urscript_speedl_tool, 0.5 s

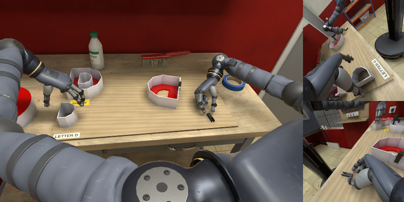R 274 552 572, 20 71 -68, -96 0 -29, 12, tips 15 28 124, 15 67 125, 6 43 74, -10 41 66, -21 39 60. L -280 488 506, -1 100 0, -99 -1 -15, 96, tips 15 12 123, 24 -106 124, 6 -106 126, -10 -40 66, -21 -39 60. Base. Camera 587, 4 67 74, 100 -6 0

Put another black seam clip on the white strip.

speedl(in_tool([-0.003, 0.001, 0.026, 0.00, 0.00, 0.00]), a=5) # right
rq_move(253) # right
set_thumb([0.000, 0.009, 0.000]) # right
set_index([0.002, -0.011, 0.000]) # right
set_middle([0.000, 0.000, 0.000]) # right
set_ring([0.000, 0.000, 0.000]) # right
set_little([0.000, 0.000, 0.000]) # right
speedl(in_tool([0.000, 0.000, 0.000, 0.00, 0.00, 0.00]), a=5) # left
rq_move(0) # left
set_thumb([0.000, 0.000, 0.000]) # left
set_index([0.000, 0.000, 0.000]) # left
set_middle([0.000, 0.000, 0.000]) # left
set_ring([0.000, 0.000, 0.000]) # left
set_little([0.000, 0.000, 0.000]) # left
set_base([0.000, 0.000, 0.000])
